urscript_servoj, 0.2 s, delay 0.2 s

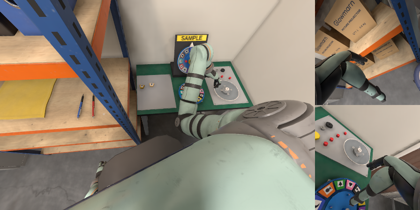R joints 28 -5 38 113 12 -164 140, 327 -449 410, 0 0 -100, -62 -79 0, 81, tips 13 -9 104, 20 86 105, 6 87 105. L joints -29 16 -20 89 -19 -20 45, 177 244 80, -1 0 -100, -100 0 1, 81, tips 13 10 103, 18 -89 104, 3 -90 105. Torso joints 270. Base. Camera 101 -28 903, 39 -22 -89, -42 -91 4
servoj([0.4828, -0.0805, 0.6596, 1.9719, 0.2095, -2.8547, 2.4451]) # right
rq_move(0) # right
set_thumb([0.013, -0.009, 0.104]) # right
set_index([0.020, 0.086, 0.105]) # right
set_middle([0.006, 0.087, 0.105]) # right
servoj([-0.5075, 0.2745, -0.3529, 1.5460, -0.3378, -0.3514, 0.7837]) # left
rq_move(0) # left
set_thumb([0.013, 0.010, 0.103]) # left
set_index([0.018, -0.089, 0.104]) # left
set_middle([0.003, -0.090, 0.105]) # left
set_torso([0.270])
set_base([0.000, 0.000, 0.0000])

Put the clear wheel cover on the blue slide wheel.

servoj([0.2078, 0.1692, 0.5730, 2.0525, 0.4654, -2.5838, 2.0460]) # right
rq_move(101) # right
set_thumb([0.013, 0.010, 0.105]) # right
set_index([0.020, 0.071, 0.105]) # right
set_middle([0.006, 0.066, 0.105]) # right
servoj([-0.5080, 0.2747, -0.3530, 1.5472, -0.3377, -0.3518, 0.7838]) # left
set_middle([0.003, -0.089, 0.105]) # left
set_base([0.000, 0.000, 0.0004])
